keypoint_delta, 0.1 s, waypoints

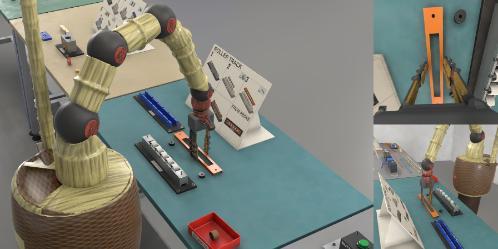R 55 1345 1872, 0 100 0, -87 0 -50, 42. Camera 1372, 0 55 84, 100 0 0

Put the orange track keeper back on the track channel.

R500474500488500494511500506
